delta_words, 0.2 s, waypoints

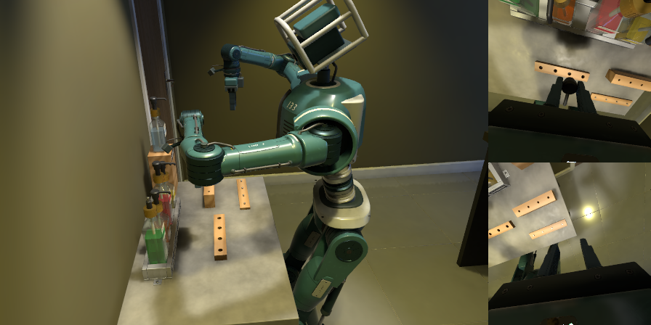R -61 484 1496, -1 100 0, 7 0 100, 40. L -169 601 1082, 0 100 0, -8 0 100, 26. Base. Camera 821, -2 45 90, 100 3 0

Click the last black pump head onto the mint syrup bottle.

L left 32 up 31 near 42 cw 1 close 10 B500500500
